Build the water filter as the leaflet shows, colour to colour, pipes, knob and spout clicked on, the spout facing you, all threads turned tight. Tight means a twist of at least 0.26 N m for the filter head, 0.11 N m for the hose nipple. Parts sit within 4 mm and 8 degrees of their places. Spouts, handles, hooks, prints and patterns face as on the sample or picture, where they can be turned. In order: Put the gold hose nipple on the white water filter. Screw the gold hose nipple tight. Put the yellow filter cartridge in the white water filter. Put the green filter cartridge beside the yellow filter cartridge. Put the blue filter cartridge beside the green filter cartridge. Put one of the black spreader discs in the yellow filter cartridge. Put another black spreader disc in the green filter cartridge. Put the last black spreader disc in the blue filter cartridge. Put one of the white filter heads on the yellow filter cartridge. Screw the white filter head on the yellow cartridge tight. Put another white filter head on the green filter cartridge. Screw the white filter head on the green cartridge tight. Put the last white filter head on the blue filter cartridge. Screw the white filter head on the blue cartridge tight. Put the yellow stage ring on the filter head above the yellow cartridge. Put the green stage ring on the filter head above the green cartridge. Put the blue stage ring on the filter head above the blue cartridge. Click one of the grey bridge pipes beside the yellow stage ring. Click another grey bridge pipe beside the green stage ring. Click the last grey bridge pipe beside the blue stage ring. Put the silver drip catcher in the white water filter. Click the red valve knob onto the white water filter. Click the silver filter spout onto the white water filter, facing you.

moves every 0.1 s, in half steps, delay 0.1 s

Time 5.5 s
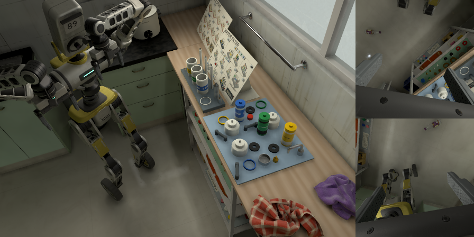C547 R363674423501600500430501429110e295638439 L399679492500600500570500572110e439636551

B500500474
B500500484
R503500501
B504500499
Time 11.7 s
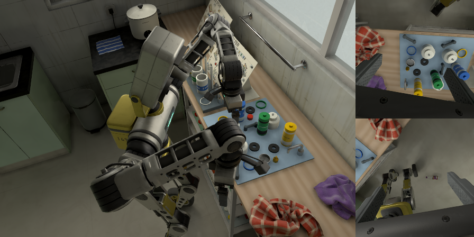C547 R507674344500600500472500404110e440638327 L525697424500600500482500598110e518642496

L550548506500462500500
L550548506500462500500
L551548505500464500500
L551548505500464500500
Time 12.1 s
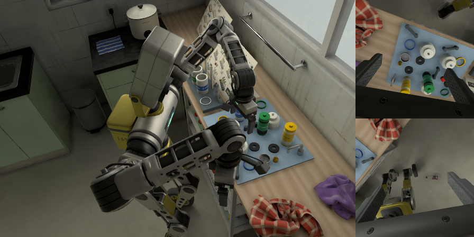C547 R507674344500600500472500404110e440638327 L535707426499600500455500590110e522646496

L550550506499464498500e512512493
L550550506499464498500
L550548506499462498500
L550550506500462500500
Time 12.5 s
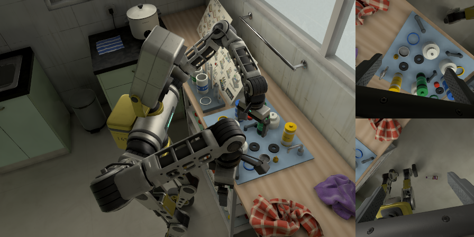C547 R507674344500600500472500404110e440638327 L546718427500600500432500574110e525649494

L551548505500464500500
L550548506500464500500
L550548506500464500500
L550550506501464497460
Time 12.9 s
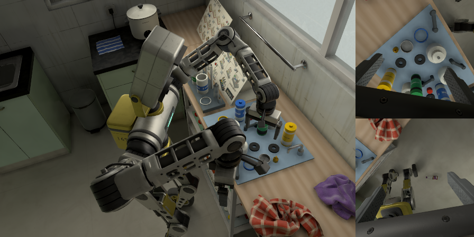C547 R507674344500600500472500404110e440638327 L556728428499600500416499555110e528653492

L551550505501464497460e520536486
L550548506500464500460e522542490
L550548506500462500460e522546490
L550548506499462498462e520546491
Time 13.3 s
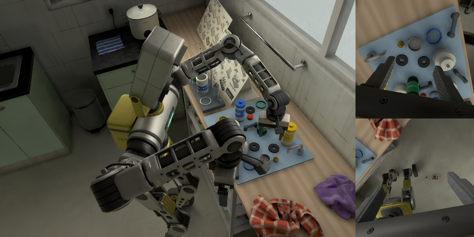C547 R507674344500600500472500404110e440638327 L568740429500600500403499526039e534663488

L550550506499464498500e518546487
L549548504499466498500
L544544505500470500500
L534538503500474500500
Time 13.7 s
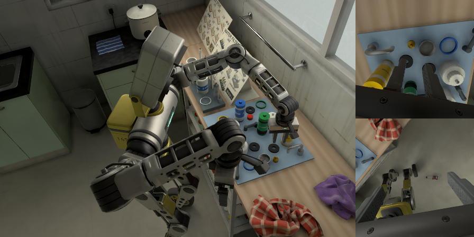C547 R507674344500600500472500404110e440638327 L579750430500600500400500501030e537673485

L523530503500482500500
L513520502499490498500
L505508501
L503502501
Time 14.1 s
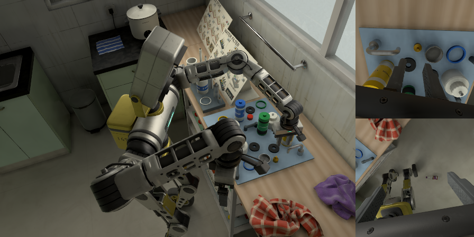C547 R507674344500600500472500404110e440638327 L582755431500600500400500491030e538676483

hold
hold
L497502499500496500500
L496508500500490500500
L494516501500482500500e504516507
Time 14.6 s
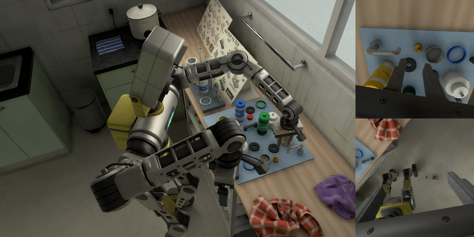C547 R507674344500600500472500404110e440638327 L582755431500600500401500489030e538676483

L492526502500476500500
L493540504500470500500
L493554504500466500500
L492564502500468500500e506540499
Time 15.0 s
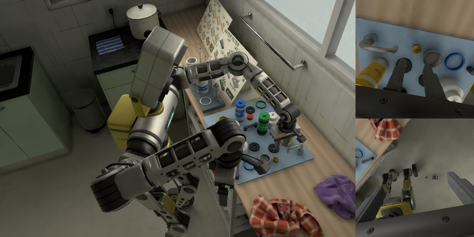C547 R507674344500600500472500404110e440638327 L581762431500600500405500470030e539681484

L494564501500472500500e506546499
L497550502500480500500
L500532500500488500500
L500516500
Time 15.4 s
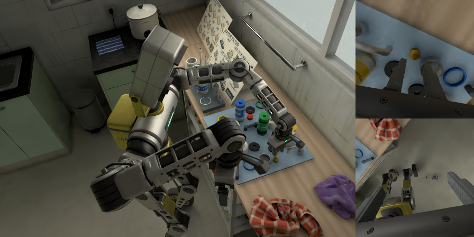C547 R507674344500600500472500404110e440638327 L579774432500600500412500453030e540688483

hold
hold
hold
L500512500
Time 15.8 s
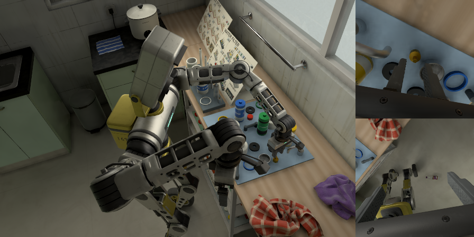C547 R507674344500600500472500404110e440638327 L579775432500600500412500452030e540689483

L500526500
L500534500
L500532500
L500520500
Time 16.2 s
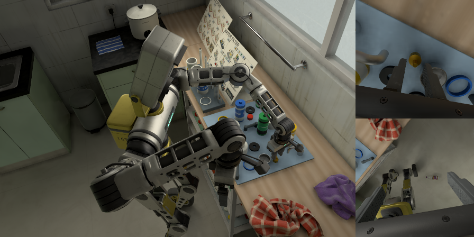C547 R507674344500600500472500404110e440638327 L579781432500600500412500452030e540692482

hold
hold
L500498500500498500470
hold
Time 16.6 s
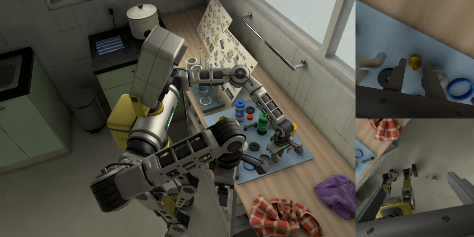C547 R507674344500600500472500404110e440638327 L579783432500600500413500452022e540693481

hold
hold
L500500500
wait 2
L500488500
L500474500
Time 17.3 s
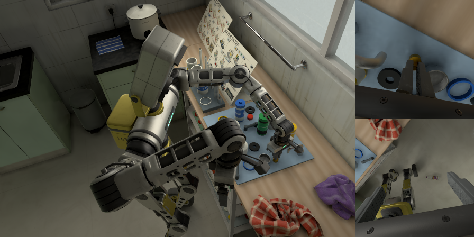C547 R507674344500600500472500404110e440638327 L579782432500600500413500451008e540693481

L499450503
L493434508500498500500
L487422521500490500500
L479422540500482500500
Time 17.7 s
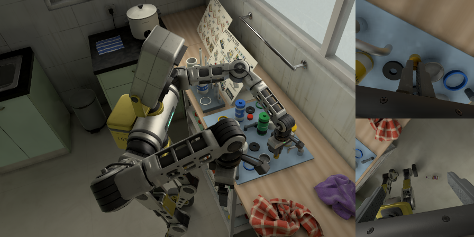C547 R507674344500600500472500404110e440638327 L578771433500600500413500450008e539684487

L469430559500476500500
L459440574501470502500e474456591
L454444581499466503500e467470600
L454446584498464501500
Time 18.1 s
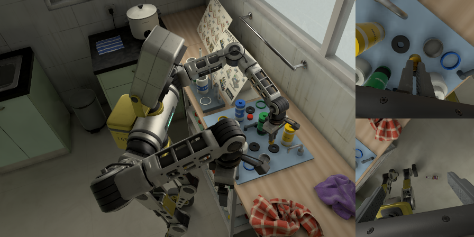C547 R507674344500600500472501404110e440638327 L571756447500600500425500434008e534674506

L453450587500464500500e453486599
L453456587501462502500e448498594
L453462587501462502500
L453470587501464502500e439516586
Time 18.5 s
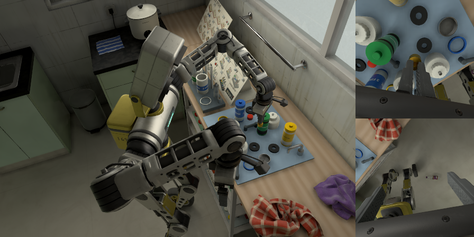C547 R507674344500600500472501404110e440638327 L561745465501600499446500416008e522672527

L451480588501462502500e435534583
L452486590501462502500
L453490591501462502500
L452490590501462502500
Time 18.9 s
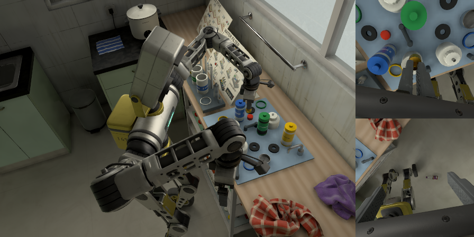C547 R507674344500600500472500404110e440638327 L551741484500600499471500404008e507680545

L450490591501462502500
L450490591501462502500
L450490591501462502500
L453490591503462501500
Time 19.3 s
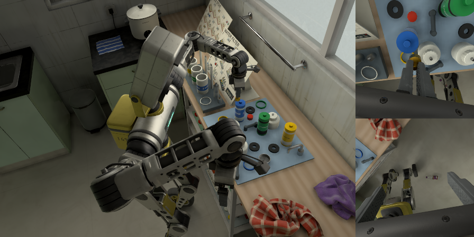C547 R507674344500600500472500404110e440638327 L540739503500600499499499400008e487694555

L452490590501462502500
L450490591501462502500e413546509
L451490592501462502500e413520506
L451490592501462502500e414502503
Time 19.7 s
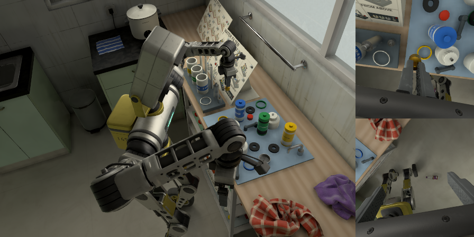C547 R507674344500600500472500404110e440638327 L531737520501600499524499403008e473704557

L450490591501462502500e418492498
L452490590501462502500e419480496
L452490590501462502500e420470493
L452488590502462499500e427458489
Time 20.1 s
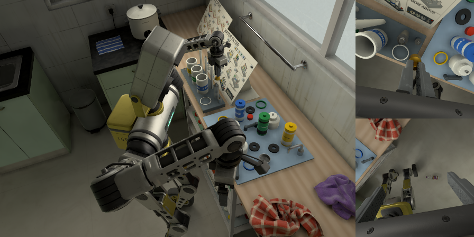C547 R507674344500600500472500404110e440638327 L520734542500600499553499416008e451701557

L451490588502462499500e432448486
Re502502499 L451492588501464502500e440440484
L452496590501464502500e451442482
L452502590500462500500e461464483
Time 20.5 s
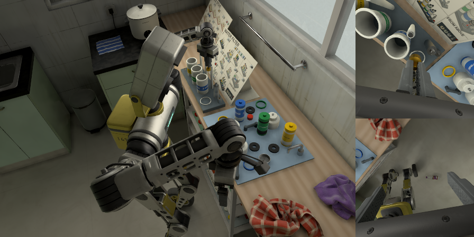C547 R507674344500600500472500404110e440638326 L509732562500600500575500434008e438689553

L451510588502462499500
L451516588502464499500
L451518588500464500500
L451518588500462500500
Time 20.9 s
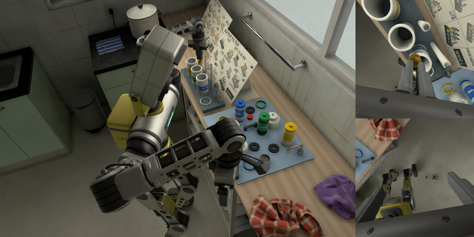C547 R507674344500600500472500404110e440638326 L499735581501600500590499457008e433687551

L453518587501462502500e506506503
L453518587501462502500e513512506
L453520587501464502500
L453522587502464499500
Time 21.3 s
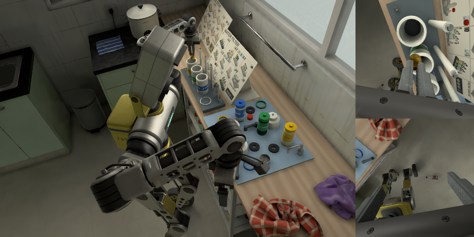C547 R507674344500600500472500404110e440638326 L488739600500600499599500485008e436689553

L458530579502466499500
L465544568501470502500
L474564552501478502500
L482580538502486499500
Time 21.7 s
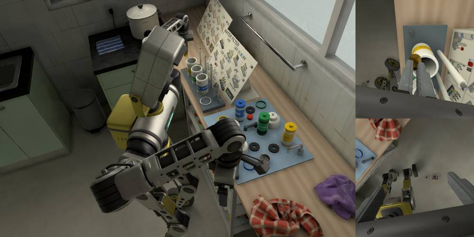C547 R507674344500600500472500404110e440638326 L479747617500600499600500509008e443692555

L490584522502492499500
L497578511500494500500
L499556505e513532499
L499534503
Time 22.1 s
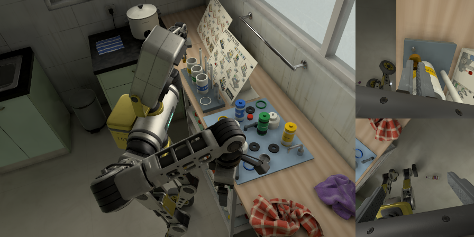C547 R507674344500600500472500404110e440638326 L477764621500600500599500516008e448699556

L500516500
hold
hold
L500498500
L500500500
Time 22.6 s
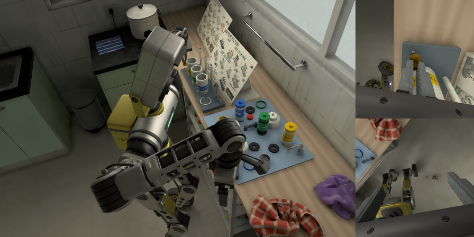C547 R507674344500600500472500404110e440638327 L477767621500600500599500515008e448701556

L498506501
L497512499
L496522498
L496528498
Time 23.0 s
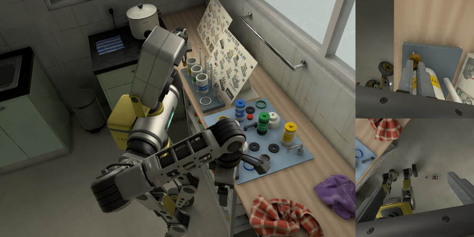C547 R507674344500600500472500404110e440638327 L477770621500600500599500515008e448702556

L496528498
L497526499
L500520500
L500512500
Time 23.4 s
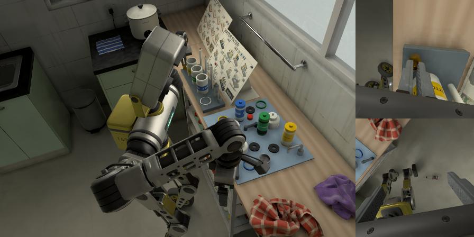C547 R507674344500600500472500404110e440638327 L476776621500600500599500515008e449705556

hold
L498504501
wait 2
L498504501501542502500
L498504501501584502500
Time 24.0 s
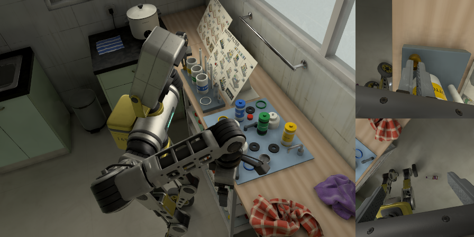C547 R507674344500600500472500404110e440638326 L476776621500600500599500512008e449705556

L498504501500602500500
L498504501500604500500e499508498
L498504501501604502500
L498504501501604502500
